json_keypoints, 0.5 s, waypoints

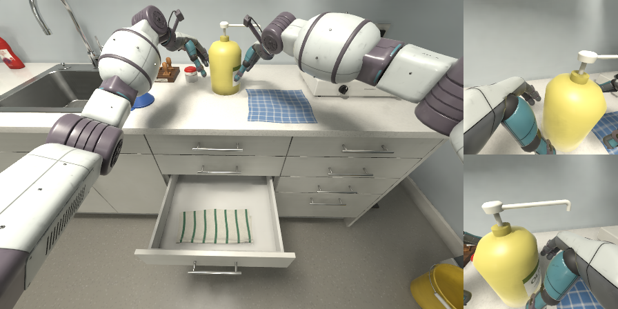R 1028 -44 1007, 19 54 -82, 94 -33 0, 106, tips 21 -5 153, 29 121 155, 6 121 154. L 1056 114 1015, -3 -57 -82, -100 6 0, 106, tips 21 5 153, 30 -121 154, 6 -121 154. Base. Head 0 46. Camera 238 0 1316, 69 0 -72, 0 -100 0
{"right": {"points": [1004.7, -108.5, 1105.1, 968.7, -22.5, 1006.8, 1087.3, -64.7, 1007.1], "thumb": [20.6, -5.1, 153.1], "index": [29.5, 121.2, 154.5], "middle": [5.9, 121.1, 154.1]}, "left": {"points": [1060.1, 182.7, 1113.1, 993.1, 117.7, 1014.6, 1119.2, 110.0, 1015.1], "thumb": [20.8, 5.4, 152.8], "index": [29.7, -121.5, 154.3], "middle": [5.6, -121.1, 154.0]}, "base": [0.0, 0.0, 0.000], "head": [0.001, 0.803]}

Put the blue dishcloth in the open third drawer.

{"right": {"points": [944.5, -139.1, 1129.3, 910.1, -57.5, 1029.3, 1021.7, -94.7, 1029.8], "thumb": [21.2, 0.9, 153.2], "index": [29.6, 115.2, 154.4], "middle": [6.1, 115.1, 154.1]}, "left": {"points": [975.7, 219.5, 1142.9, 913.6, 159.3, 1041.5, 1029.5, 150.7, 1042.1], "thumb": [20.9, -1.6, 152.9], "index": [29.7, -114.6, 154.1], "middle": [5.6, -115.2, 154.0]}, "head": [0.003, 0.802]}
